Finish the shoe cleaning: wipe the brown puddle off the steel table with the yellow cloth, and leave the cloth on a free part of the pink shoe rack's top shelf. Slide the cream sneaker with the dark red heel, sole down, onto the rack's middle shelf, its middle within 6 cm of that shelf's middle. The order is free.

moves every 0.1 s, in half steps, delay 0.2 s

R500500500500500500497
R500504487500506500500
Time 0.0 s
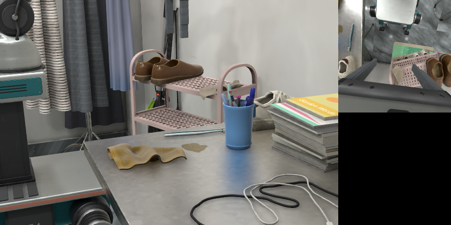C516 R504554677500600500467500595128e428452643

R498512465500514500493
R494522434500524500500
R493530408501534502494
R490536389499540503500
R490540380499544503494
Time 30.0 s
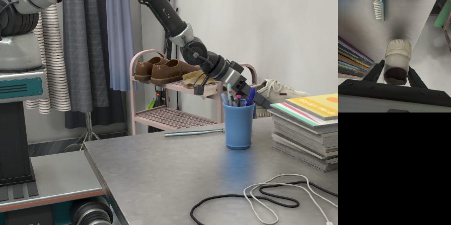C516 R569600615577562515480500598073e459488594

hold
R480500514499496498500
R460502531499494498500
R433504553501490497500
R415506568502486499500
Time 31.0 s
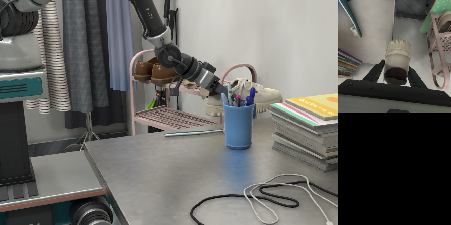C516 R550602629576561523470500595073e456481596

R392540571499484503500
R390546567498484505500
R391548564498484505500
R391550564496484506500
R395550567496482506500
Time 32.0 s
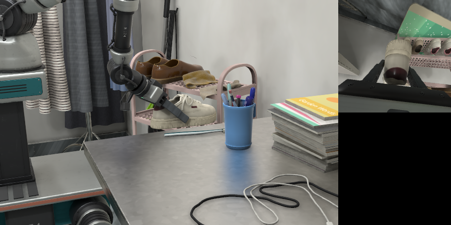C516 R504621660564567539448500585073e464489610

hold
hold
hold
R500506522501498497500
R501514548501496497500
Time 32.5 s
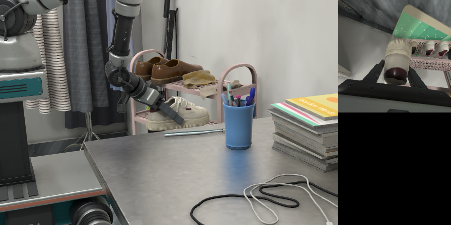C516 R499625669561568541444500583073e466492616

R505524578501492497500
R508528594502492499500
R510530602502492499500
R511532604503492496500
R514530605503492496500
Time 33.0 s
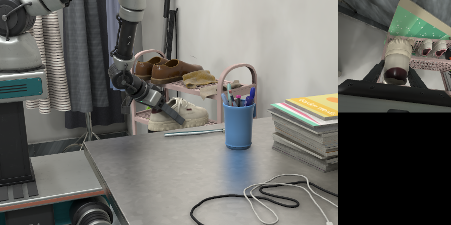C516 R500629680560567543441500581073e469497624

R514530605503492496500e507546564
R516528606503494496500e503544561
R515528604503494496500
R514526607503494496500
R513524607505496496500
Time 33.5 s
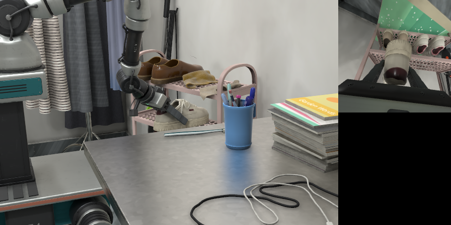C516 R503636703559566547437500578073e471507639

R513522607505496496500
R513520607505496496500
R513516607505496496500
R511516604504496498500
R511514586504496498500e487542542
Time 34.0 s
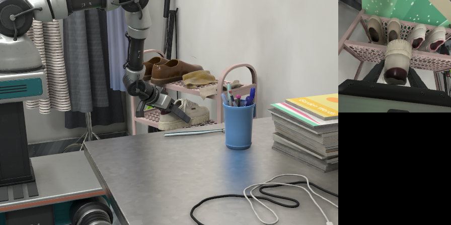C516 R507642729559563551434500575073e469517654

R509516564504496498500e490536529
R508522539e494536519
R507526523
R504520509
hold
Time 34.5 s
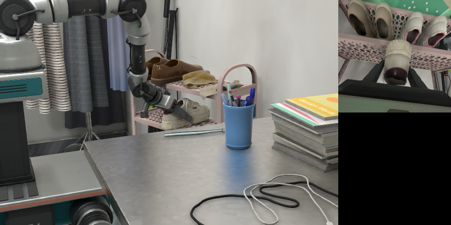C516 R508646744558561554432499573073e465525664

hold
hold
R500504500501500502534
hold
hold
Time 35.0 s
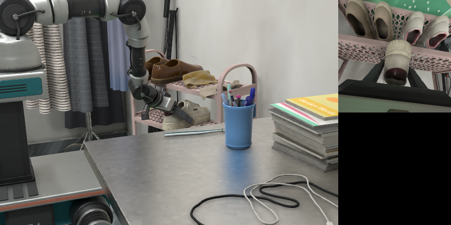C516 R509648745558561554432500574073e465528665

hold
hold
hold
R491496491
R475490477
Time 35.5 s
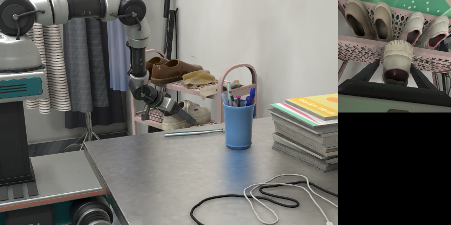C516 R509649745558561554432499574107e465528665

R453480459
R433472441e512464470
R421466430
R414464424
R422466431
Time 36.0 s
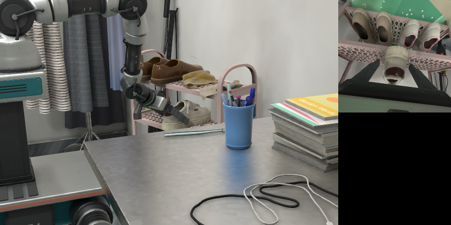C516 R501645737558561554432499574107e466523662

R437472444
R459482462
R480490481
R492498493
hold
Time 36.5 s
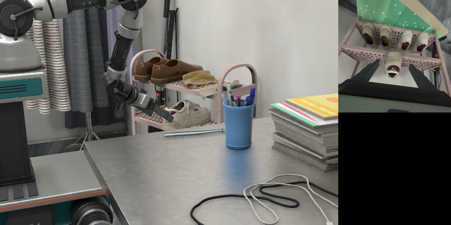C516 R487639725558561554432499574107e468516656

hold
hold
hold
hold
hold
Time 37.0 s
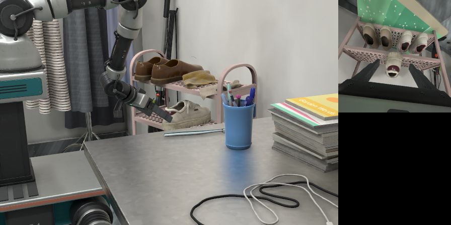C516 R486639724558561554432499574107e468516656

hold
hold
hold
hold
hold
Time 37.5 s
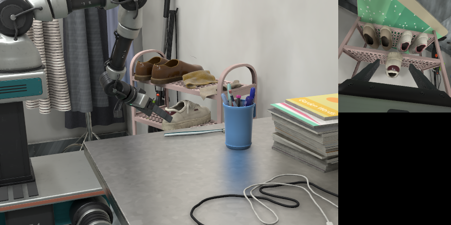C516 R486639724558561554432499574107e468516656

hold
hold
hold
hold
hold
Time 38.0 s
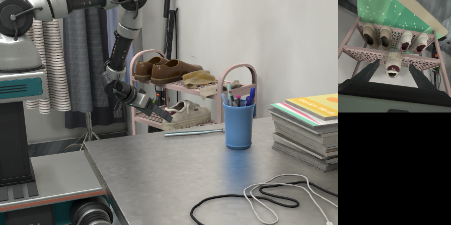C516 R486639724558561554432499574107e468516656

done
